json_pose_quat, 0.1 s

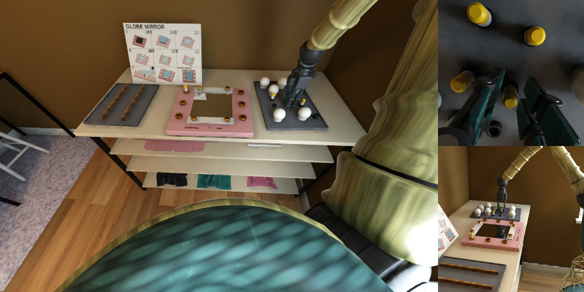R 624 -577 41, 0 0 -100, -97 25 0, 28. Base. Head -19 52. Camera 121 -25 520, 58 -20 -79, -33 -95 0
{"arm": {"position": [0.624, -0.577, 0.041], "rotation": [0.002, -0.611, 0.792, -0.001], "gripper": 0.028}, "base": [0.000, 0.000, 0.000], "head": [-0.333, 0.913]}

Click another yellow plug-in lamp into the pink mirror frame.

{"arm": {"position": [0.625, -0.577, 0.041], "rotation": [0.003, -0.611, 0.792, -0.001], "gripper": 0.000}, "head": [-0.332, 0.913]}
